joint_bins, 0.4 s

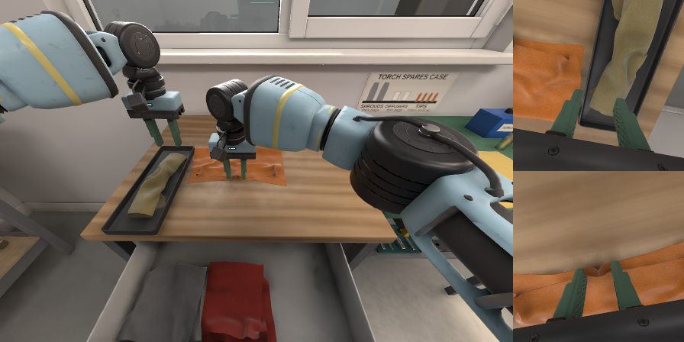R joints 131 -7 -92 50 95 -91 57, 615 57 801, 0 1 -100, 1 100 1, 31. L joints 143 29 -97 65 102 -97 35, 651 233 890, 0 1 -100, 2 100 1, 39. Torso joints 239. Base. Head 0 42. Camera 248 0 1145, 74 0 -67, 0 -100 0

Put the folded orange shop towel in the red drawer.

127 128 128 128 127 129 128 73 128 128 128 128 128 128 128 91 128 128 128 128 128 128
